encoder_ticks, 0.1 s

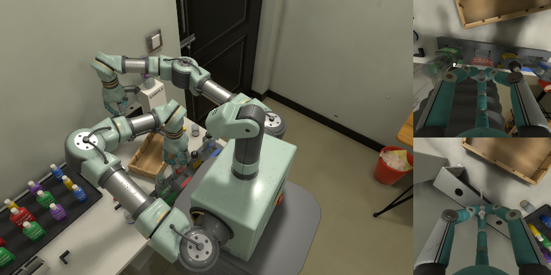R joints 96 17 -87 52 -129 120 82, 644 -160 1072, 0 0 -100, -5 100 0, 13, tips 0 -13 147, 13 7 147, -13 7 147. L joints 109 -2 -98 113 -103 90 24, 317 -90 1050, 1 1 -100, 46 -89 0, 15, tips 0 13 146, 14 -8 146, -14 -9 146. Torso joints 414. Base. Camera -119 414 1958, 34 -55 -77, -86 -51 -2
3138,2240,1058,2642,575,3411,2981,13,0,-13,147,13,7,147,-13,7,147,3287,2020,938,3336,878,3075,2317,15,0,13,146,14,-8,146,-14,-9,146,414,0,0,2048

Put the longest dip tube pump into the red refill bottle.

3138,2240,1058,2641,575,3411,2981,0,0,-11,146,8,5,147,-9,5,147,3286,2021,936,3338,877,3074,2319,0,0,2,140,-1,0,137,1,0,137,414,0,0,2048
